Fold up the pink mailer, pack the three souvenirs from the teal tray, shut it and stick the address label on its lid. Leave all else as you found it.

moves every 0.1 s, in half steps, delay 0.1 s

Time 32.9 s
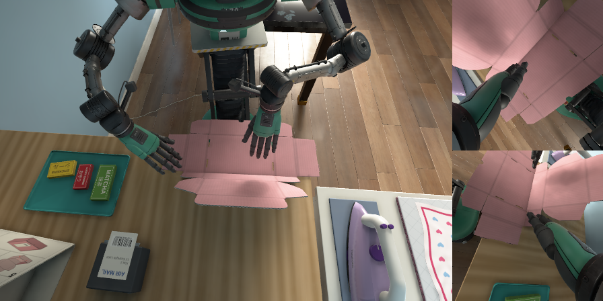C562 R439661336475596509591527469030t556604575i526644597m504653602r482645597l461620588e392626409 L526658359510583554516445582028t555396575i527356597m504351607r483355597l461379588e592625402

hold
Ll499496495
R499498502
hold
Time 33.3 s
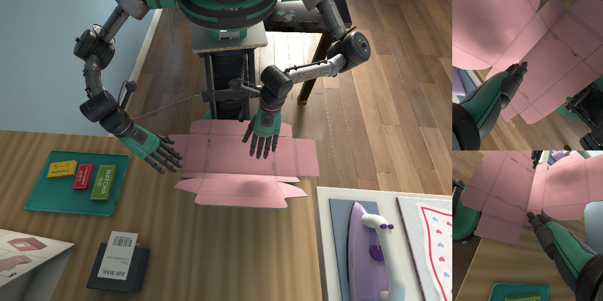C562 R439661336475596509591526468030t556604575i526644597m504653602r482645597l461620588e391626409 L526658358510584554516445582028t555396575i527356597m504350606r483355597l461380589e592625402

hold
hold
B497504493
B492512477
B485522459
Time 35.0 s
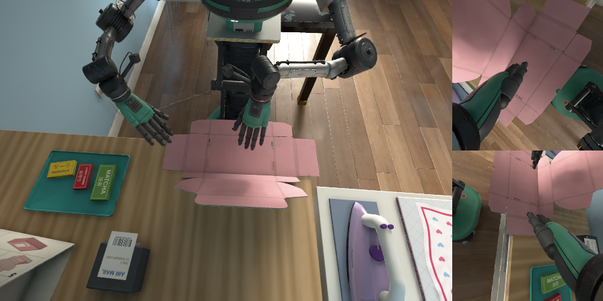C562 R431661363477596513583527450030t556604575i526644597m504653602r482645597l461620588e400626443 L521658367521584551533445577028t555396575i527356597m504351607r483355597l461379588e595625396

Lt502500500i500501501m500495494r500501501
Lt505508503i498507508m500502502r502514513l503507507
Lt509510503i497505507m499511510r503515513l506510510
Lt528522505i497505506m499514513r503516512l504510509
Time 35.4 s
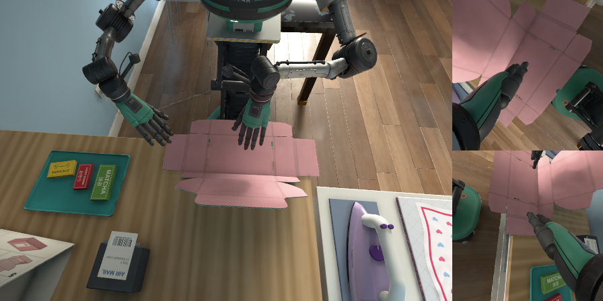C562 R431661362477596514583526451030t556604575i526644597m504653602r482645597l461620588e400626443 L521658367521584551533445577029t558400577i526360601m504352608r484363605l463384593e595625396

Lt536530502i498507507r501517510l499514509
Lt532535503i498511509r498518509l493516509
Lt521542504i499511509m500502501r495519508l494517508
Lt512540504i499510507r496519506l495517506
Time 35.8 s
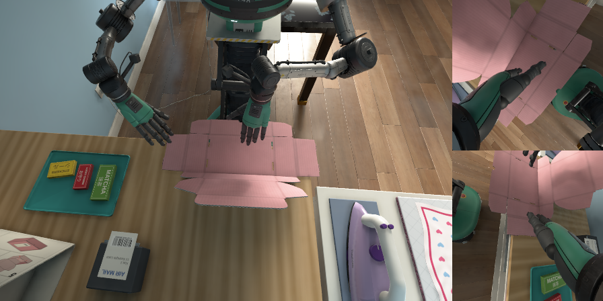C562 R431661362477596514583526451030t556604575i526644597m504653602r482645597l461620588e400626443 L521658367521584551533445577052t596434581i523370611m503363619r484385618l461401605e595625396

Lt506539504i499509506m500503501r499519504l498517505
Lt503533500i499510506m500506503r502519503l501517503
Lt501531498i499509505m500507503r503519501l504516502
Lt496532499i499512506m500508503r503519500l505516501
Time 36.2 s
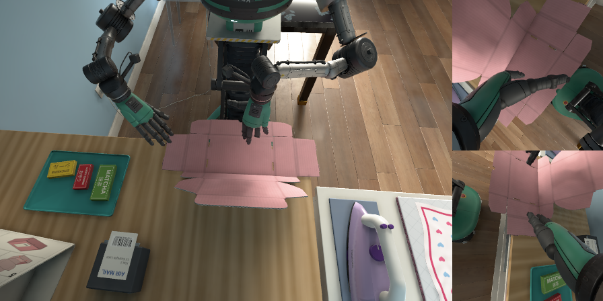C562 R431661362477596514583526450030t556604575i526644597m504653602r482645597l461620588e400626443 L521658367521584551533445577091t605482585i522382619m503369621r483410624l459424611e595625396

Lt494532497i500510504m500507503r502519498l506516499
Rt511494500m500492508r501494507l501499501 Lt489528499i500507503m500507502r502518497l506515498
Rt503493503m500484514r503485513l505490509 Lt487520504m500507502r502518495l506515497
Rt505492504m500484514r504485513l506490509 Lt487511507m500506501r503517494l505515495
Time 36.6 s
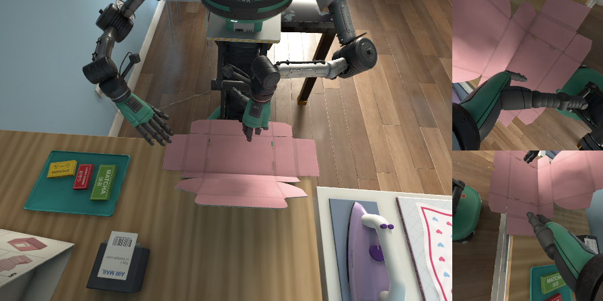C562 R431661362477596514583526450030t558603575i526644597m504651604r483643599l461620589e400626443 L521658367521584551533445577096t599516583i521393624m504378625r485431622l466442611e595625396

Rt508489504m499482512r502483512l502488509 Lt489506507m500506500r502516492l505514494
Rt504491500m499481510r500482510l497485509 Lt486507507m500505500r502515491l506513493
Rt501492498m498481509r496481509l494483508 Lt486505508m500506500r502514490l505511492
Rt492497496m499480507r495481507l495483506 Lt488503507m500506500r502513489l503511492
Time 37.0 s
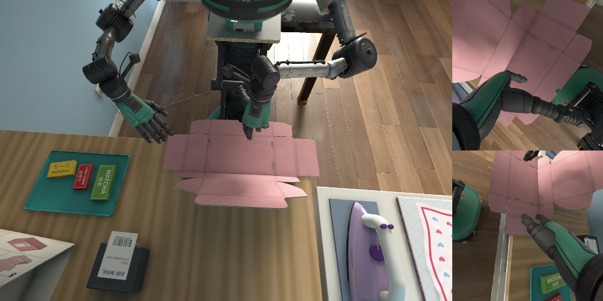C562 R431661362477596514583527450029t566591579i526644597m503628622r486621616l465601604e400626443 L521658367521584551533445577096t583527593i521394624m504386626r488453613l474456605e595625396

Rt488498497m500480505r498480505l496482504 Lt488502507m500506500r502512488l501511491
Rt488498501m502480504r501481504l500483503 Lt483502508r502511487l499511491
Rt492498503m502480502r502481502l503483502 Lt480502509r501510487l497507493
Rt495498504m501480500r502481500l505484500 Lt479502507r501508487l496505494
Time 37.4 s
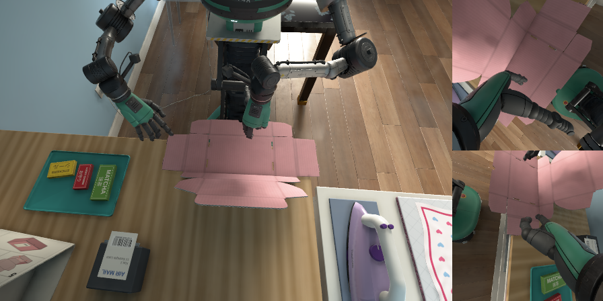C562 R431661362477596514583527450019t552587577i526644597m503599630r483593625l461572612e400626443 L521658367521584551533445577096t561531605i521394624m504393626r491471596l480471592e595625396

Rm500480499r502481499l505484499 Lt478501506r500505489l496503495
Rt498499502m500480497r503481497l506484497 Lt477502503r500502492l497501495
R500500494t498499501m501481496r503482496l506485496 L499504497t477500502r500500493l497500496
R494508464t498499502m501482494r503482494l506487495 L497532486495500502500t481500501r500499494l497500496
